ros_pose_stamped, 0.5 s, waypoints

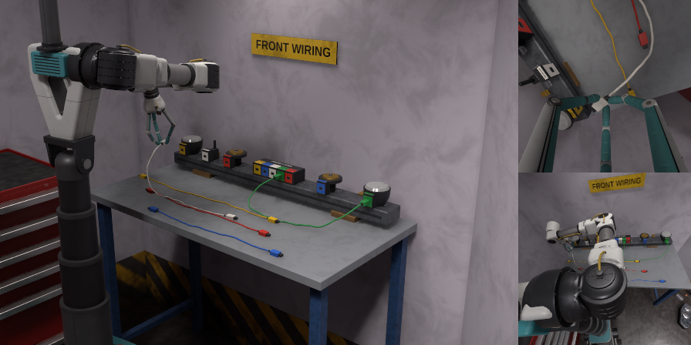R 588 126 162, 25 2 -97, -39 92 -8, 14, tips 0 -17 199, 9 8 197, -9 9 197. Base. Camera -1344 -1517 885, 81 50 -32, 52 -85 0
pose: {position: {x: 0.5876, y: 0.1263, z: 0.1615}, orientation: {x: -0.205, y: 0.970, z: -0.015, w: 0.127}}
gripper: {position: 0.0144}
thumb: {thumb_x: 0.0000, thumb_y: -0.0167, thumb_z: 0.1986}
index: {index_x: 0.0088, index_y: 0.0080, index_z: 0.1974}
middle: {middle_x: -0.0086, middle_y: 0.0086, middle_z: 0.1975}
base: {forward: 0.0000, left: 0.0000, turn_left: 0.000}

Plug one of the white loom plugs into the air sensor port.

pose: {position: {x: 0.6125, y: 0.0106, z: 0.1213}, orientation: {x: -0.058, y: 0.990, z: -0.037, w: 0.120}}
gripper: {position: 0.0002}
thumb: {thumb_x: 0.0000, thumb_y: -0.0025, thumb_z: 0.1939}
index: {index_x: -0.0024, index_y: -0.0012, index_z: 0.1924}
middle: {middle_x: 0.0021, middle_y: -0.0010, middle_z: 0.1923}
base: {forward: 0.0001, left: -0.0001, turn_left: 0.000}
